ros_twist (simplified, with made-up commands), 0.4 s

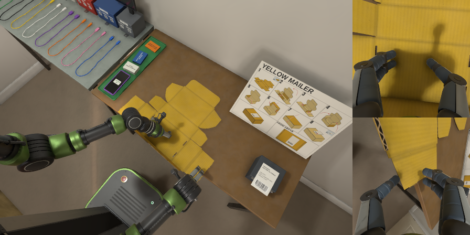R 406 -264 825, 59 -3 -80, 79 -20 59, 48, tips 0 -33 146, 12 31 146, -12 32 147. L 505 -8 823, 43 3 -90, -8 -99 -7, 64, tips 0 42 145, 12 -39 146, -12 -39 146. Base. Camera 291 -267 1757, 29 24 -93, 59 -80 -2

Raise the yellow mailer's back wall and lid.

right_twist: {linear: {x: 0.016, y: -0.004, z: 0.000}, angular: {x: 0.01, y: 0.01, z: 0.08}}
right_gripper: {position: 0.046}
right_thumb: {thumb_x: 0.000, thumb_y: 0.002, thumb_z: -0.002}
right_index: {index_x: 0.000, index_y: 0.000, index_z: 0.000}
right_middle: {middle_x: 0.000, middle_y: 0.000, middle_z: 0.000}
left_twist: {linear: {x: -0.002, y: 0.004, z: 0.000}, angular: {x: 0.01, y: 0.00, z: 0.06}}
left_gripper: {position: 0.063}
left_thumb: {thumb_x: 0.000, thumb_y: 0.000, thumb_z: 0.000}
left_index: {index_x: 0.000, index_y: 0.000, index_z: 0.000}
left_middle: {middle_x: 0.000, middle_y: 0.000, middle_z: 0.000}
cmd_vel: {linear: {x: 0.000, y: 0.000}, angular: {z: 0.000}}
